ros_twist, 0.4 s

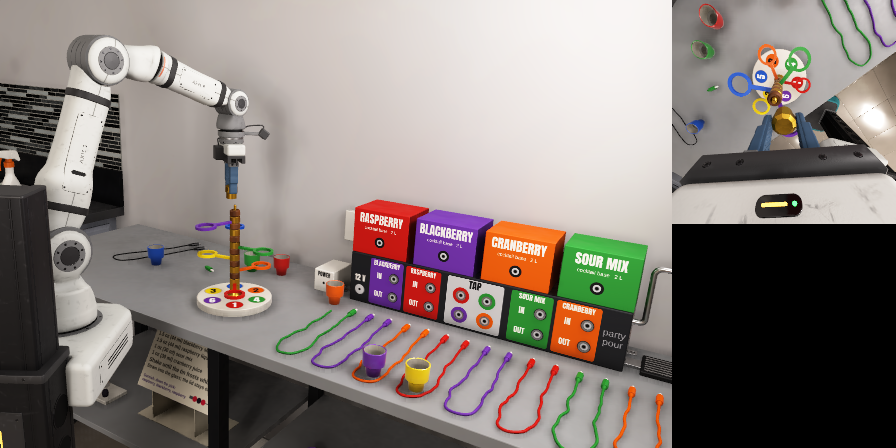R 424 -312 1198, 0 0 -100, -93 -37 0, 33. Base. Camera -1110 -522 1518, 97 -5 -26, -4 -100 5

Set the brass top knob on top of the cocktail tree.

twist: {linear: {x: 0.018, y: 0.007, z: -0.007}, angular: {x: 0.00, y: 0.00, z: 0.00}}
gripper: {position: 0.000}
cmd_vel: {linear: {x: 0.000, y: 0.000}, angular: {z: 0.000}}
